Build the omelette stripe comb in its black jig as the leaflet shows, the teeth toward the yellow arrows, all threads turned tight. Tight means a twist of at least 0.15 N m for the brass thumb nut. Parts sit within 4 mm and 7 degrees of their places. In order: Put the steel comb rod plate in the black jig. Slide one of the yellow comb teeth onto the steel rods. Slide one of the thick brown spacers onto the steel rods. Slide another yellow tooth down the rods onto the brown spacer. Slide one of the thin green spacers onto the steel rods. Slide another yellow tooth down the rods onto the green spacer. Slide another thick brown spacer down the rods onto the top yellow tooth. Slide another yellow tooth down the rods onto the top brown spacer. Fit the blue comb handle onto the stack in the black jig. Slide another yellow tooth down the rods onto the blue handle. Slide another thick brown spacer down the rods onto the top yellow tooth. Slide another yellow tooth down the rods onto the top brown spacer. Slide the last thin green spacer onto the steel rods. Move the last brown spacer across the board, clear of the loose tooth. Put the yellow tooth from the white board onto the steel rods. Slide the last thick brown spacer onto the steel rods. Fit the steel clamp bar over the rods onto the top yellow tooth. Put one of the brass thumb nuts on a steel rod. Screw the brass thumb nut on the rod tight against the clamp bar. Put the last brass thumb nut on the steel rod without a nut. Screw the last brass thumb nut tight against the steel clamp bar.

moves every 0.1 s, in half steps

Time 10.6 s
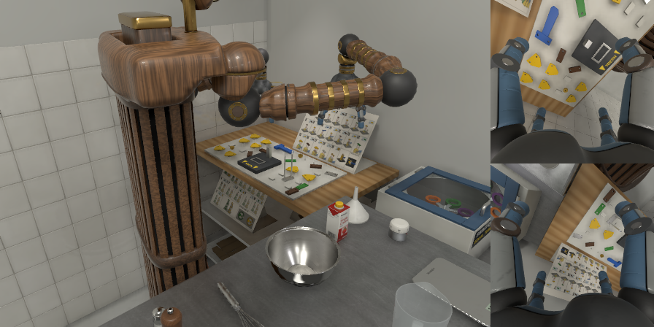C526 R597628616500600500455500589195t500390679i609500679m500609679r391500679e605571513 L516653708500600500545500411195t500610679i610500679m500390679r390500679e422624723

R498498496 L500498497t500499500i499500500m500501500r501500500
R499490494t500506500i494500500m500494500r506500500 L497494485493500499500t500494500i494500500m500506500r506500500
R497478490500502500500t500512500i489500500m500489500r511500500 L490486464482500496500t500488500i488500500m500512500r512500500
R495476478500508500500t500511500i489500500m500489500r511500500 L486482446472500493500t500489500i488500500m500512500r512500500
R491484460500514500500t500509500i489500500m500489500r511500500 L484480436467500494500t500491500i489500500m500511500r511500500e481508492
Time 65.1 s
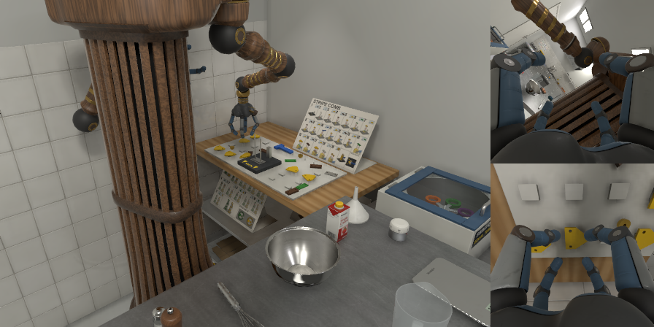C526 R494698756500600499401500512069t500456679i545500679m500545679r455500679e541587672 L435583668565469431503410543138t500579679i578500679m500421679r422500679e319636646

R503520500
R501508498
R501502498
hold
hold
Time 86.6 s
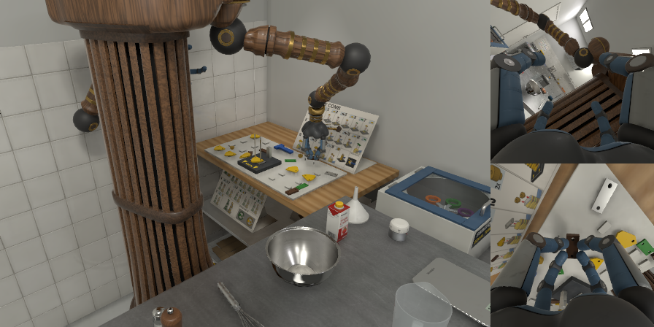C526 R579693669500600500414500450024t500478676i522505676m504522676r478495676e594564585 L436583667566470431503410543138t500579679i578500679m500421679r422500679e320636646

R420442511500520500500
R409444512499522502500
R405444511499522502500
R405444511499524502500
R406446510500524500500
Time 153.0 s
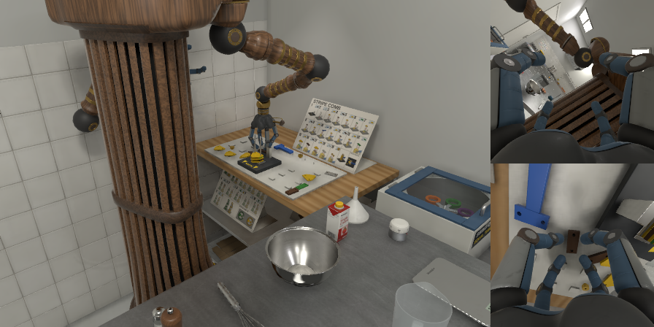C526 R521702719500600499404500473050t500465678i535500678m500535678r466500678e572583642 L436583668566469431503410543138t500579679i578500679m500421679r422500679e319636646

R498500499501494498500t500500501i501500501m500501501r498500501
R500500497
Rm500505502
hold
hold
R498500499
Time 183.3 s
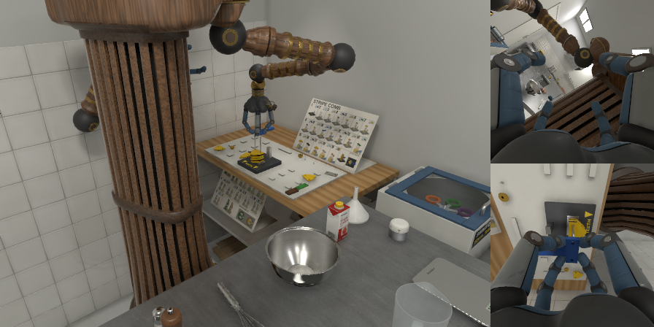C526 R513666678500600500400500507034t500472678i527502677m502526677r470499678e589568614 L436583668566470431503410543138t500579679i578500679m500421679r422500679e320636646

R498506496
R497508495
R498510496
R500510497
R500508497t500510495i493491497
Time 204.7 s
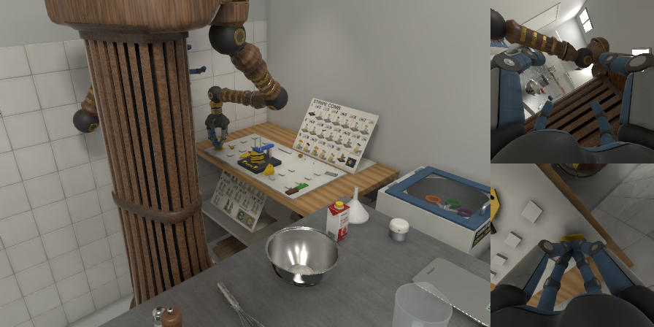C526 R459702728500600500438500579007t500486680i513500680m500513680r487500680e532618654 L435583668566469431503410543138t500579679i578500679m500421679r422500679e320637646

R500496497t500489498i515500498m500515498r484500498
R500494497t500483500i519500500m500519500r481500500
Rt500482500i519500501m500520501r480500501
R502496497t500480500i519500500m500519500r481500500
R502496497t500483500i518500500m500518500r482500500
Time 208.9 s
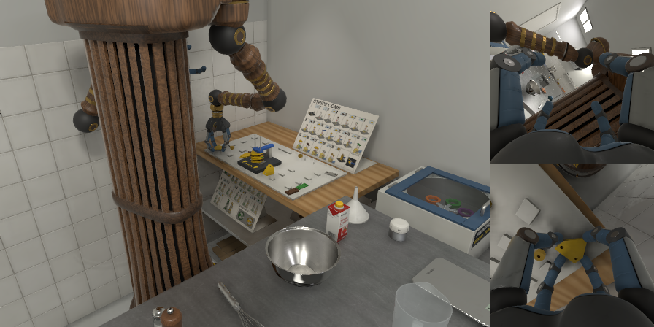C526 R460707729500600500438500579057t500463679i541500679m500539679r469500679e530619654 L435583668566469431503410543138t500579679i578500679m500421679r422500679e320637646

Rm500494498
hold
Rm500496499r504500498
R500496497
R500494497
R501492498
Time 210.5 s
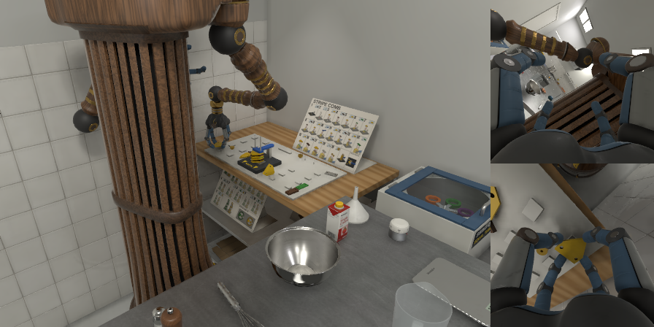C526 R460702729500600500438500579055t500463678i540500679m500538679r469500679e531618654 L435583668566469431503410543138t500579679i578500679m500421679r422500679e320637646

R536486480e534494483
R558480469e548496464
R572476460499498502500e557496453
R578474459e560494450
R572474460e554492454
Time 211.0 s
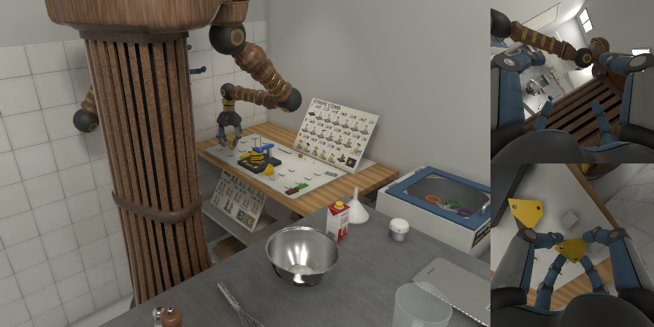C526 R478696720499600501438499578055t500463678i540500679m500538679r469500679e545617643 L436583668566470431503410543138t500579679i578500679m500421679r422500679e320636646

R552468470
R532460479t500503499i496499499
R525452474
R526444464
R531436451
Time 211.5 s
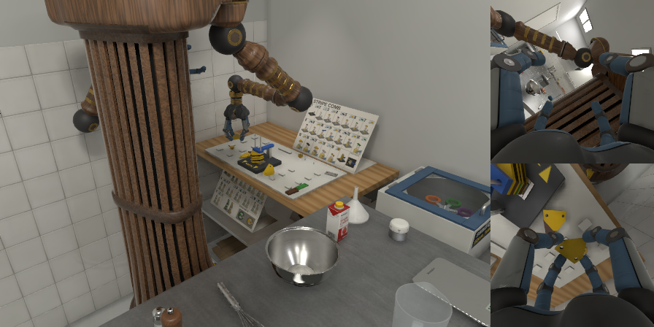C526 R487683712499600501438499578055t500463678i540500679m500538679r469500679e555614635 L435583668566469431503410543138t500579679i578500679m500421679r422500679e320636646

R539430441498498499500
R542428437e548472459
R541430438e546472457
R540438443e547464463
R537450443e556446468
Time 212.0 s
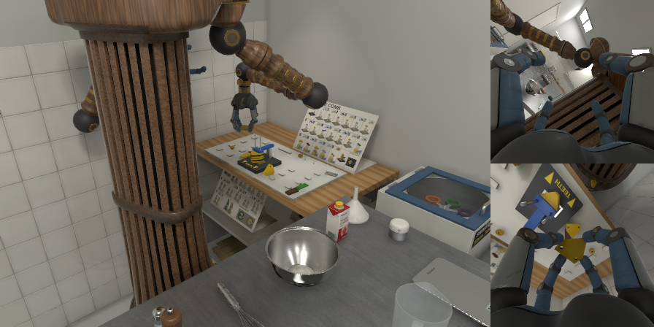C526 R498665696500600501437499578055t500463678i540500679m500538679r469500679e568607622 L436583668566470431503410543138t500579679i578500679m500421679r422500679e320637646

R542470437e553452452
R548488429497498500500e541472428
R546496429
R539500437
R526510457
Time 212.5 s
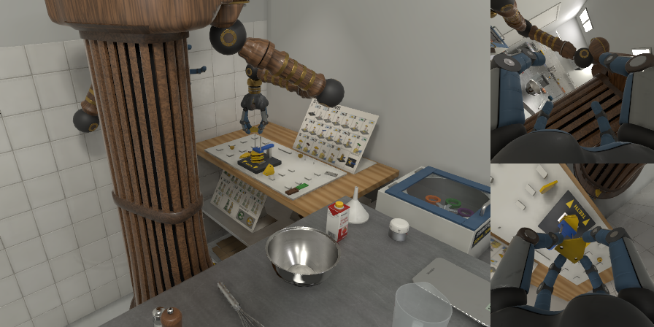C526 R509663678500600501436499577055t500463678i540500679m500538679r469500679e579599603 L436583667566470431503410543138t500579679i578500679m500421679r422500679e320636646

R513518480
R505514494
R498508499
hold
hold
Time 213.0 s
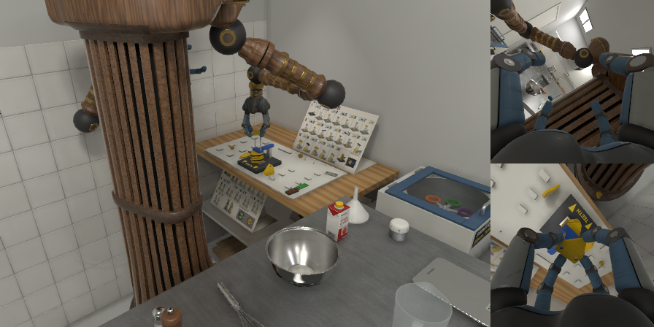C526 R510666677500600500436500577055t500463678i540500679m500538679r469500679e580600600 L436583668566470431503410543138t500579679i578500679m500421679r422500679e320637646

hold
hold
hold
R497500500
hold
hold
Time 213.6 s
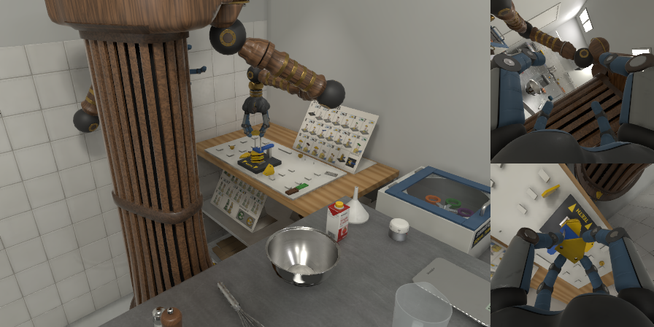C526 R510666677500600500436500577055t500463678i540500679m500538679r469500679e579600600 L436583668566470431503410543138t500579679i578500679m500421679r422500679e320637646

hold
R500500497i495501499m499496499r503500499
R497506498501502498500
R497508498501504498500
R498508499
R500510497
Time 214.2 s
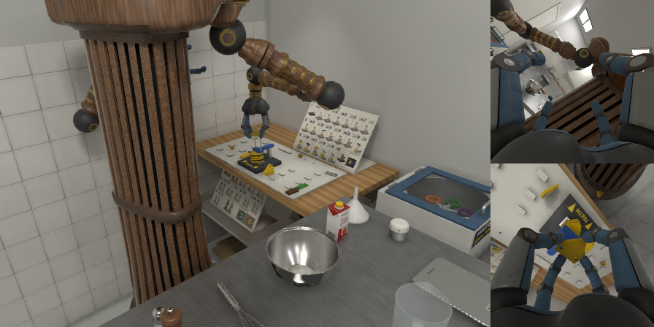C526 R510668677500600500438500578055t500464678i540501679m499538679r469500679e579601600 L436583668566470431503410543138t500579679i578500679m500421679r422500679e320637646

R500510497
R500508497
R498508499
R498508499
R498508499
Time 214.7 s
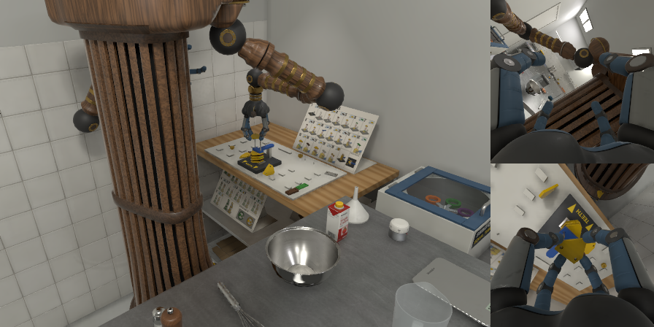C526 R510671677500600500438500578054t500464678i540501679m499538679r469499679e578602599 L436583668566470431503410543138t500579679i578500679m500421679r422500679e320637646

R498506499i496499498r504501499
hold
R500500497
hold
hold
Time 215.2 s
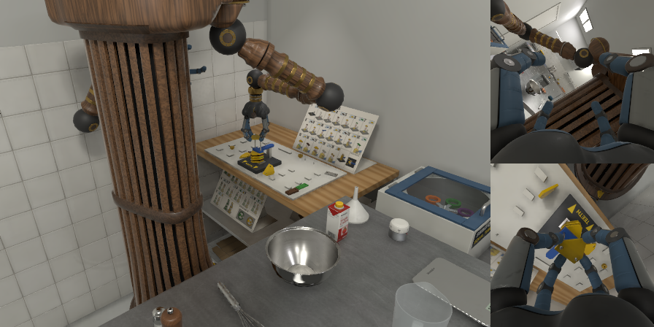C526 R510672677500600500438500578054t500464678i540500679m499538679r469500679e578602599 L436583668566470431503410543138t500579679i578500679m500421679r422500679e320637646

R498516499
R498532499
R498544499
R498550499
R498540499
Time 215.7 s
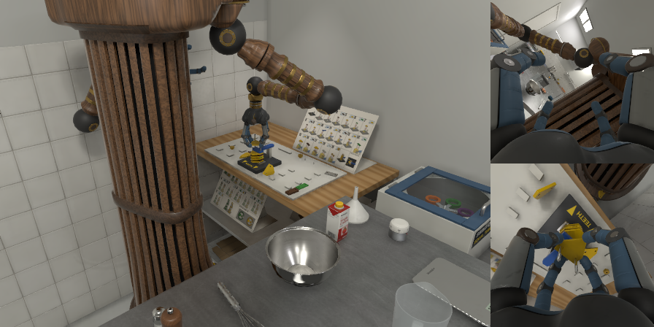C526 R510681677500600500438500578054t500464678i540500679m499538679r469500679e576605598 L436583668566470431503410543138t500579679i578500679m500421679r422500679e320637646

R498524499t500502499i497500499m501497499r503500499
R498514499502500501500t500501500i499500500m500499500r501500500
R498506499t500499500i501500500m500501500r499500500
R498502499t500499500i501500500m500502500r498500500
Rt500498500i502500500m500502500r498500500
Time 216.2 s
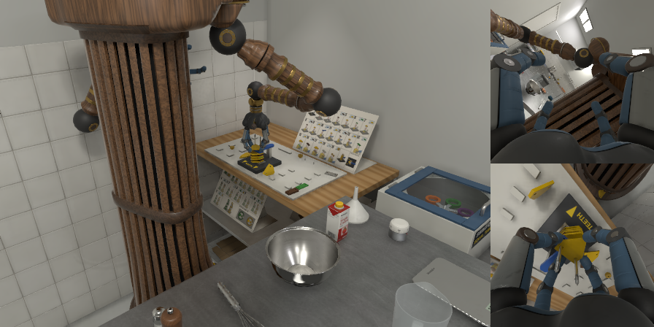C526 R510685677500600500438500578056t500462679i541500679m499538679r468499679e576607597 L436583668566470431503410543138t500579679i578500679m500421679r422500679e320637646

Rt500498500i502500500m500503500r497500500
Rt500494500i506500500m500506500r492501500
Ri505500500m500505500r486501500
Ri502500500r485501500
Rt500501500i499500500m501499500r495500500
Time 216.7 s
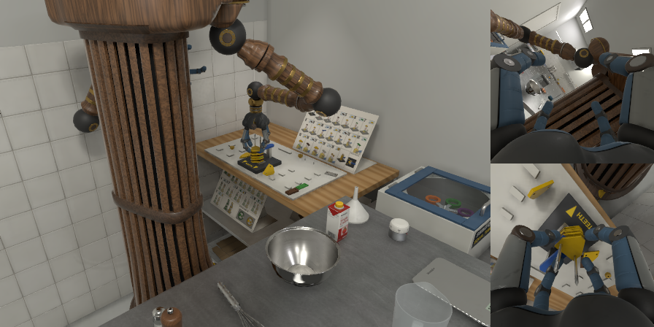C526 R510685677500600500438500578069t500456679i547500679m499544679r456500679e575607597 L436583668566470431503410543138t500579679i578500679m500421679r422500679e320637646

R500484497t500504500i495500500m501496500r502500500
R498462499t500505500i495500500m501495500
R500436500t500505500i495500500m500495500r505500500
R501416498t500504500i495500500m500495500r505500500
R508418483498506499500t500503500i495500500r505500500
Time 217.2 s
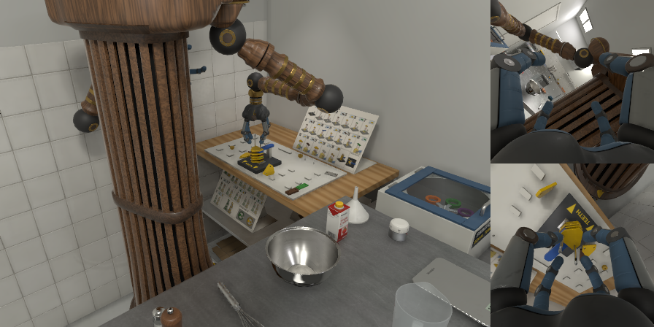C526 R510672677500600501438499578057t500462679i540500679m500539679r460500679e578603598 L436583668566469431503410543138t500579679i578500679m500421679r422500679e320637646

R516436464497514500500i497500499m500497499r503500499
R530462439499522502500i499500500m500499500r501500500
R544488418500528500500i499500500r501500500e510486396
R549512409500532500500
R547528407498532499500r501500500
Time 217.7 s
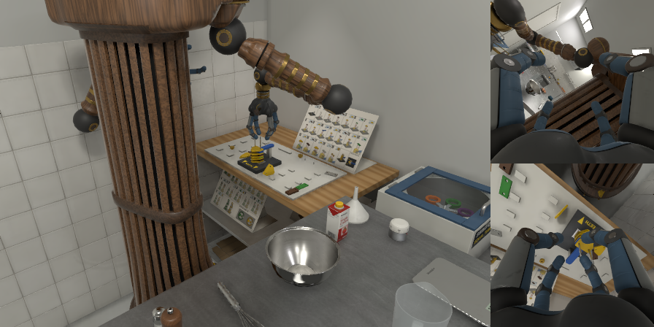C526 R519664660500600501456499590053t500464679i537500679m500537679r463500679e580599576 L436583668566470431503410543138t500579679i578500679m500421679r422500679e320636646

R545538411497530500500i499500500
R544542415497530500500
R544544415498530499500
R544544415498530499500
R544542415500530500500e466466394
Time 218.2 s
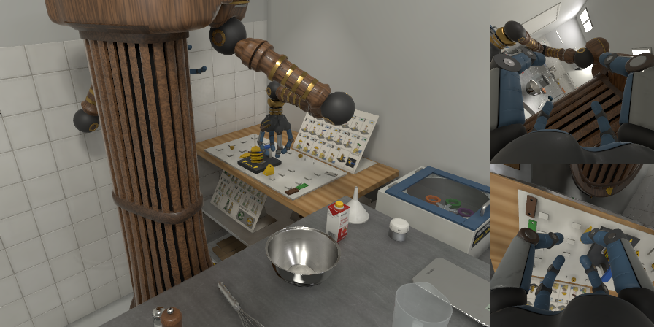C526 R532676636500600500484500599053t500464679i536500679m500536679r463500679e572595541 L436583668566470431503410543138t500579679i578500679m500421679r422500679e320637646

R542542414500530500500e490432416
R542544414498532499500e513406441
R544544415498530499500e511408453
R539546424500526500500e506424464
R532550436500524500500e497456472
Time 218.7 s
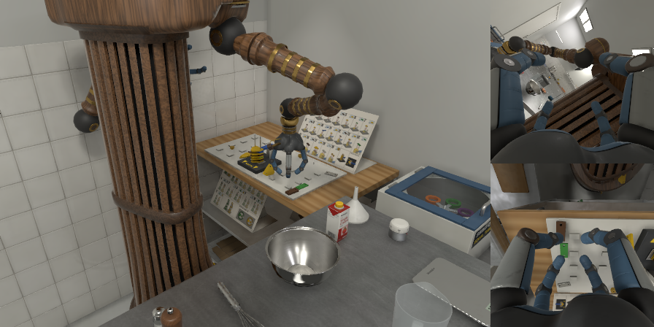C526 R544690613500600500513500599053t500464679i536500679m500536679r463500679e572575524 L436583668566470431503410543138t500579679i578500679m500421679r422500679e320637646

R522548456500516500500
R507538478
R501524493500502500500
R498512499
R497504500
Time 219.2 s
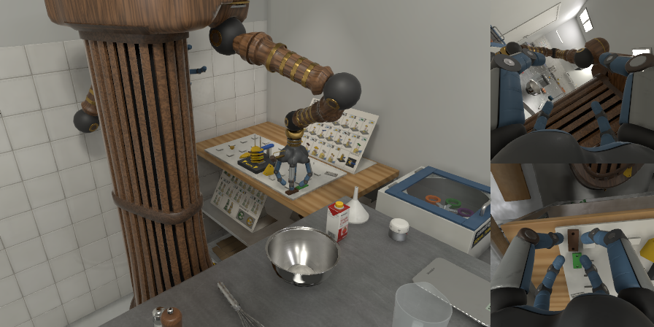C526 R547699607500600500521500598053t500464679i536500679m500536679r463500679e569575521 L436583667566470431503410543138t500579679i578500679m500421679r422500679e320637646

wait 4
R497498500
hold
R497498500
hold
hold
R497514500
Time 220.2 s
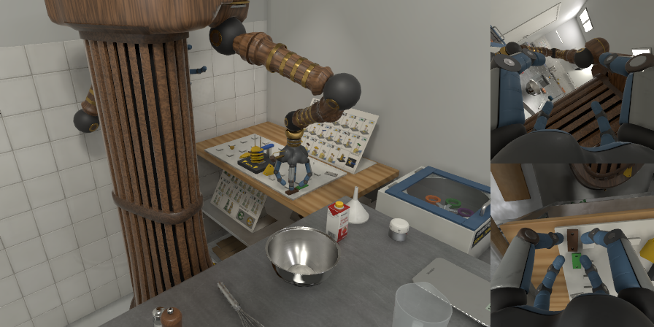C526 R547699608500600500520500598053t500464679i536500679m500536679r463500679e570576521 L436583667566470431503410543138t500579679i578500679m500421679r422500679e320637646

R497528500
R498526499
R500518497
R499514494
R502510491
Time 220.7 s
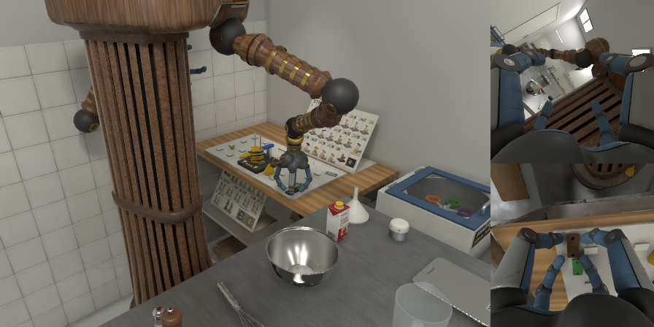C526 R548705607500600500520500598053t500464679i536500679m501536678r463500679e569580522 L436583667566470431503410543138t500579679i578500679m500421679r422500679e320637646

R504508488500500500500
R504510485
R503504490
R505502491
Rm499499500
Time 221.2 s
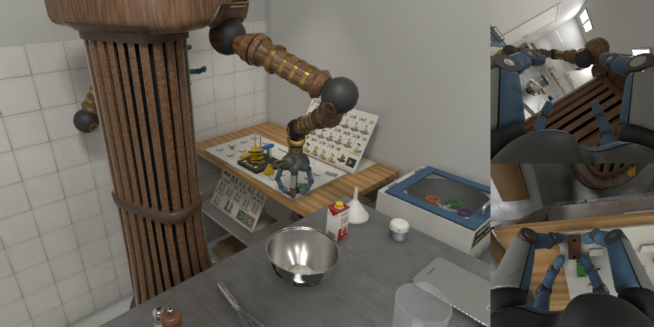C526 R549707605500600500520500598053t500464679i536501679m500537679r463500679e568579521 L436583667566470431503410543138t500579679i578500679m500421679r422500679e320637646

R497500500
hold
R496498502
hold
hold
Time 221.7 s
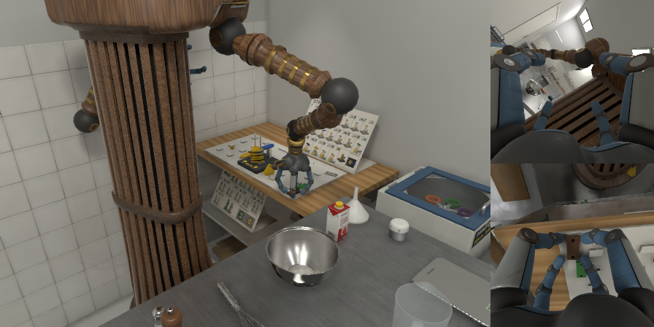C526 R549707605500600500520500598053t500464679i536500679m500536679r463500679e568579521 L436583667566470431503410543138t500579679i578500679m500421679r422500679e320637646

R499498502500496500500t500503500i498500500m500497500r502500500
Rt500505500i495500500m500495500r504500500
R499500502500498500500t500505500m500495500r504500500
Rt500505500i495500500m500495500r505500500
Rt500505500i495500500m500495500r505500500
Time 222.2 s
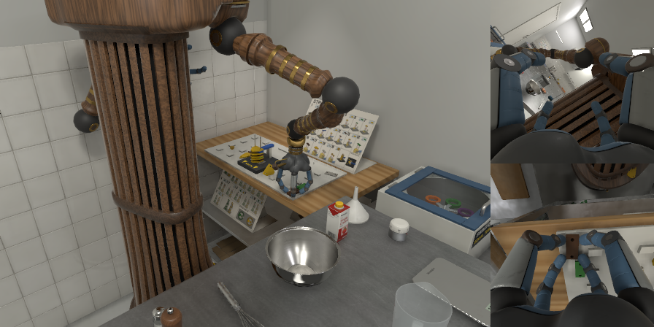C526 R549707606500600500518500598042t500470679i531500679m500531679r468500679e569579522 L436583667566470431503410543138t500579679i578500679m500421679r422500679e320637646

R497498498t500505500i495500500m500495500r505500500
Rt500499500i500499500m500494500r502500500
Rt500503498i495499497m500495497r504500498
Rt500505497i493499496m500493496r505500497
R498498499
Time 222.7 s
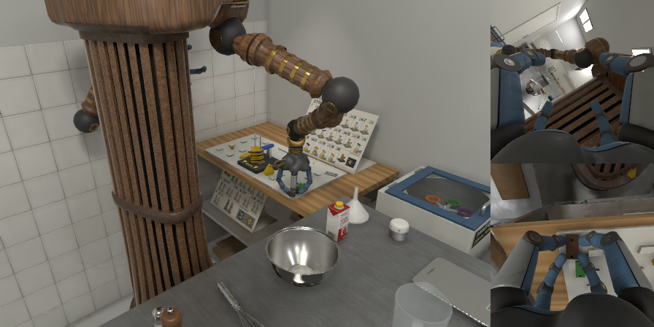C526 R549707606500600500518500598037t500471679i529501678m501528678r471499678e569579522 L436583667566470431503410543138t500579679i578500679m500421679r422500679e320637646

R497494500i495499498m499496498r504501498
R497490500
R498488499r504502498
R498486499
R498484499
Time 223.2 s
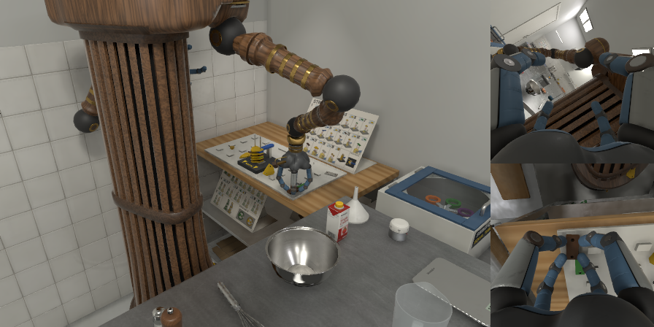C526 R549704606500600500518500598037t500472678i529501678m501528678r471499678e569577522 L436583667566470431503410543138t500579679i578500679m500421679r422500679e320637646

R498484499
R497484500i495497498r504502499
hold
hold
hold
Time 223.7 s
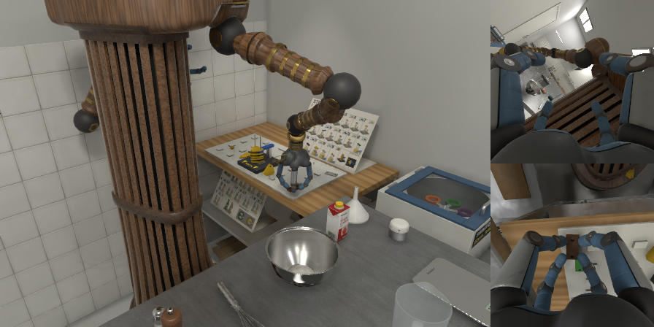C526 R549702606500600500518500598037t500472678i529501678m501528678r471500678e570575521 L436583667566470431503410543138t500579679i578500679m500421679r422500679e320637646

R496492518501486498500
R496484540501472498500
R496476566500458500500
R496470583500446500500i495496498m497496498
R494468585500444500500
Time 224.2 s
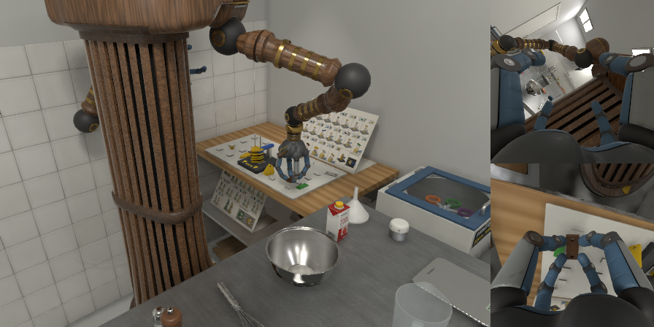C526 R549697622500600500482500598037t500472678i529501678m501528678r471500678e581572537 L436583667566470431503410543138t500579679i578500679m500421679r422500679e320637646

R493466576500450500500
R493460551500466500500
R491452528500480500500
R478450531500478500500
R463454544500470500500
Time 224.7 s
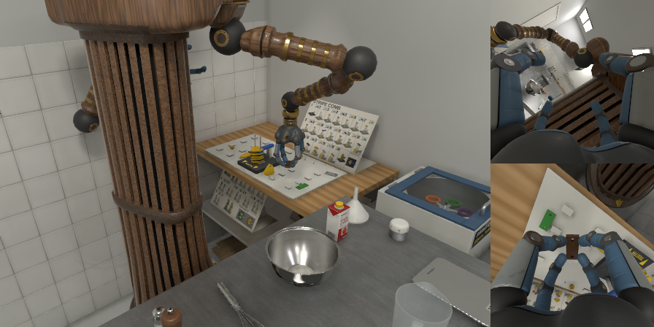C526 R545685635500600500453500588037t500472678i529500678m501528678r471500678e590563556 L436583667566470431503410543138t500579679i578500679m500421679r422500679e320637646

R452452561500462500500
R447448570500456500500
R443444572500454500500e519464614
R443444570500454500500e513460617
R441444568500454500500
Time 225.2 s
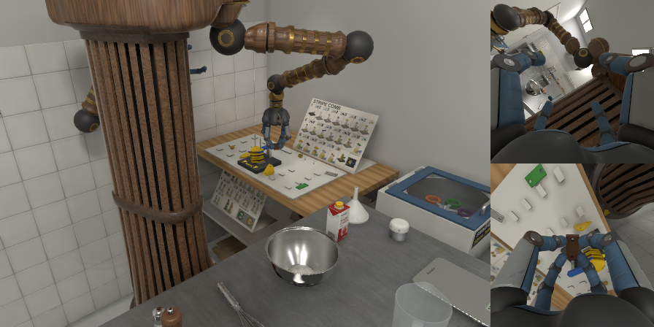C526 R532672652500600500423500564037t500472678i529500678m501528678r471500678e596554585 L436583668566469431503410543138t500579679i578500679m500421679r422500679e320637646

R443446570500454500500
R442454571502452501500
R442464574502452501500
R444476571500454500500
R450486560500460500500e475486593
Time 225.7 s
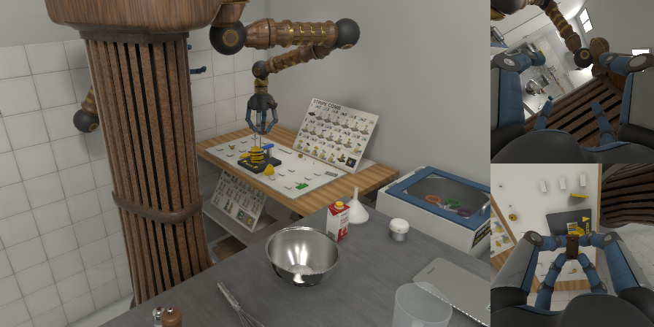C526 R515661674501600500402501520037t500472678i529500678m500528678r471500678e592547616 L436583668566470431503410543138t500579679i578500679m500421679r422500679e320637646

R468502538500474500500e480498561
R484514518502486501500e489508530 Le502498501
R495514503502494501500
R498508499
hold
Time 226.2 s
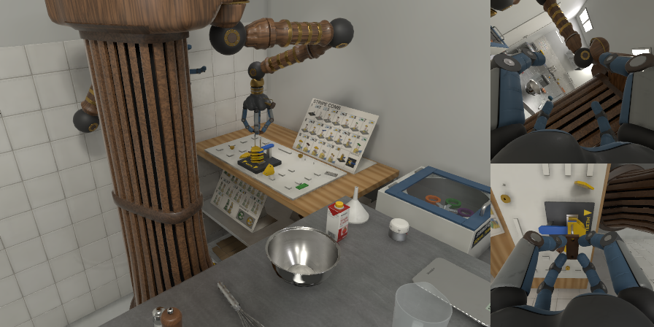C526 R512663679500600500400500510037t500472678i529500678m500528678r471500678e589547626 L436583667566470431503410543138t500579679i578500679m500421679r422500679e320637646

hold
hold
hold
hold
R500500497
R501500496
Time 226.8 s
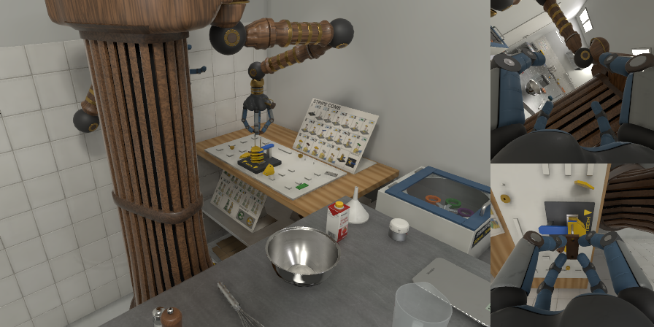C526 R512663679500600500401500510037t500472678i529500678m500528678r471500678e589548626 L436583668566470431503410543138t500579679i578500679m500421679r422500679e320637646

R501500496
hold
R500500497
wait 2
R498500499
R498504499m497496499r505502498
R498508499
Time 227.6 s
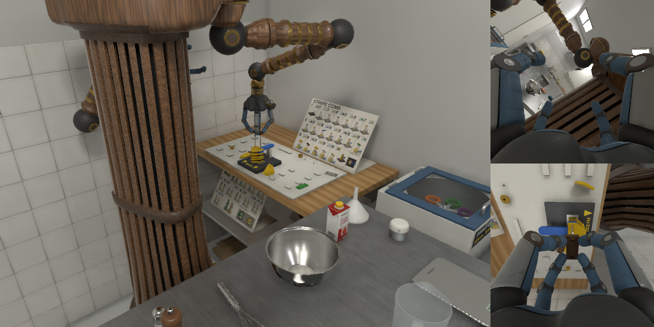C526 R512664678500600500401500510037t500472678i529500678m500528678r471500678e589548625 L436583668566470431503410543138t500579679i578500679m500421679r422500679e320637646

R500508497
R500508497
R500508497
R500508497
R500508497
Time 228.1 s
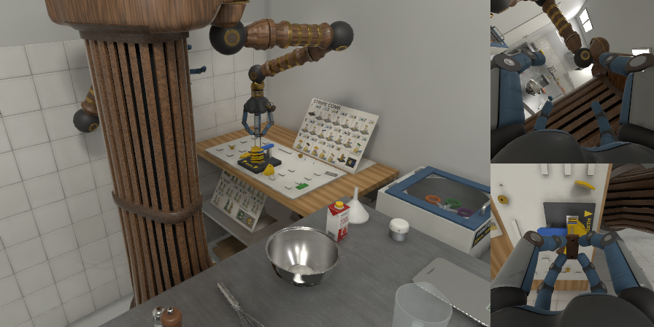C526 R512666678500600500401500510037t500472678i529500678m500528679r471500678e589550625 L436583668566470431503410543138t500579679i578500679m500421679r422500679e320637646

R498508499
R498508499
R500506497
R500502497
hold
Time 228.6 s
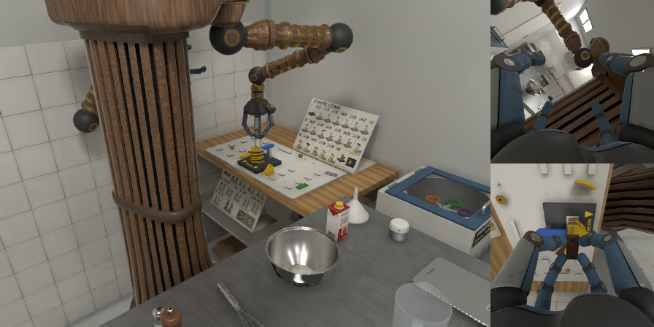C526 R512669678500600500401500510037t500472678i529501678m500528679r471500678e589552626 L436583668566470431503410543138t500579679i578500679m500421679r422500679e320637646

hold
hold
hold
R498498499
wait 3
R500516497
R500534497
R500548497499498502500
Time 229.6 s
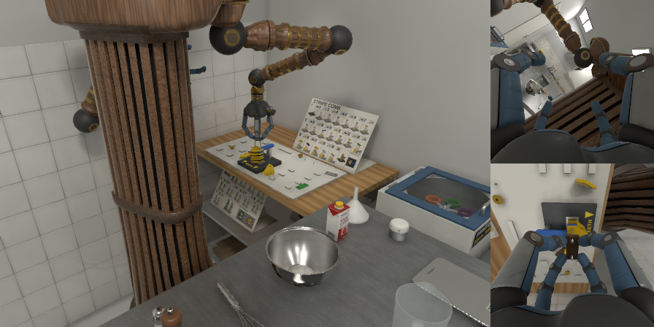C526 R512672678500600500401500510037t500472678i529501678m500528679r471500678e588555626 L436583668566470431503410543138t500579679i578500679m500421679r422500679e320637646

R500554497
R500544497500500500500
R501528496t500503499i497497499m497497498r504502498
R500516497t500501500i499499500m499499500r501501500
R500508497t500499500i501500500m500501500r499500500
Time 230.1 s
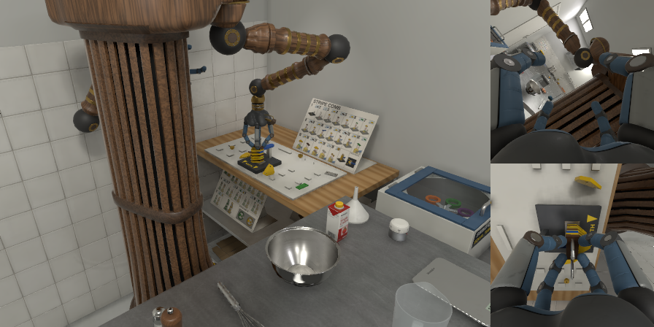C526 R512683678500600500400500510037t500472679i529501678m500529679r471500678e587562626 L436583668566470431503410543138t500579679i578500679m500421679r422500679e320637646

Rt500499500i501500500m500501500r499500500
Rt500498500i502499500m500502500r498500500
Rt500497500i503499500m500503500r497500500
Rt500494500i506499500m500507500r494500500
Rt500494500i506499500
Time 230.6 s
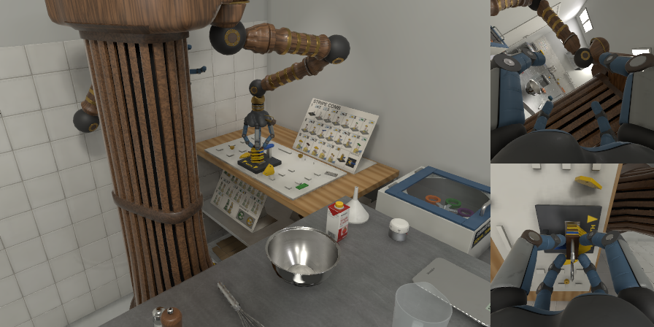C526 R512683678500600500400500510045t500468679i533501678m501533679r467499679e587562626 L436583668566470431503410543138t500579679i578500679m500421679r422500679e320637646

Ri504500500
Rt500499500i501500500m500501500r499501500
R498484499
R498464499t500501500m499499500e505468504
R500440497t500505500i496500500m499495500r504500500
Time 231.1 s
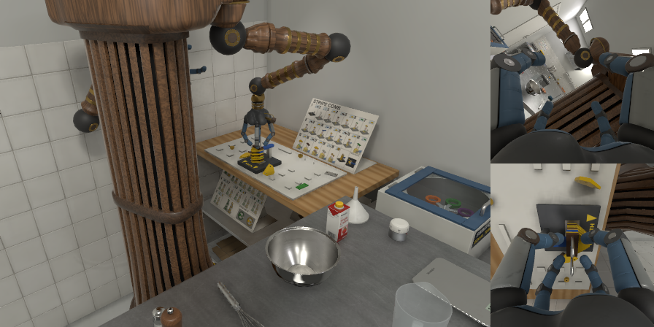C526 R512680678500600500400500510052t500464679i536500678m500536679r464500679e587559626 L436583668566470431503410543138t500579679i578500679m500421679r422500679e320637646

R500420497
R501424496i496500500m500495500r504500500
R501444493t500502499i498500499m500497499r502500499
R509468476500506500500t500501500i500500501m500499500r500499500
R521488453500514500500t500501500i499500500m500498499r502500500
